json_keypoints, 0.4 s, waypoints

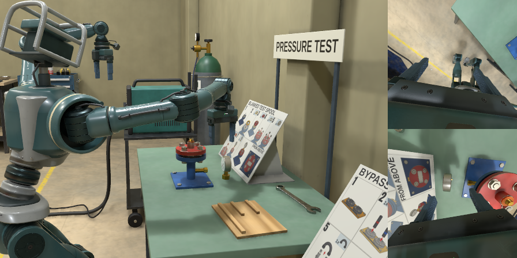R 590 -273 157, 1 1 -100, -98 21 -1, 79. L 391 284 378, 0 0 -100, 0 -100 0, 110. Base. Camera -413 -1280 499, 64 74 -21, 76 -65 0
{"right": {"points": [589.0, -274.1, 276.7, 638.3, -283.5, 157.0, 541.9, -263.2, 156.3]}, "left": {"points": [390.5, 284.0, 497.9, 390.7, 219.0, 377.9, 390.6, 349.0, 377.9]}, "base": [0.0, 0.0, 0.000]}

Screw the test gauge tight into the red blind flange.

{"right": {"points": [603.3, -282.7, 254.5, 644.7, -252.6, 135.4, 565.3, -310.8, 133.7]}, "left": {"points": [390.4, 284.0, 497.9, 390.6, 218.9, 377.9, 390.5, 348.9, 377.9]}, "base": [-0.1, -0.1, 0.000]}
